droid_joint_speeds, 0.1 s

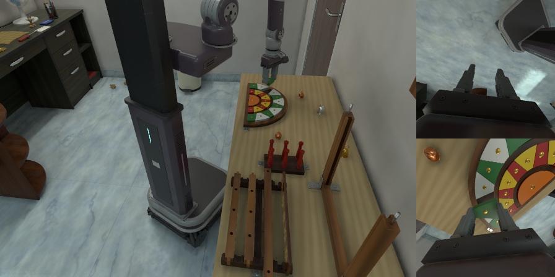R joints 13 39 46 90 0 6 -88, 372 -260 86, -1 0 -100, -97 26 1, 49. L joints 65 25 40 124 0 -10 65, 151 384 151, 0 0 -100, -76 -65 0, 47. Torso joints 808. Base. Camera -761 -763 745, 60 48 -65, 59 -80 -4

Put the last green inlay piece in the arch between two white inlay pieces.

[0.02, 0.26, 0.06, -0.26, 0.19, -0.05, -0.27, 0.54, 0.00, 0.00, 0.00, 0.00, 0.00, 0.00, 0.00, 0.50, 0.000, 0.000, 0.000, 0.00]
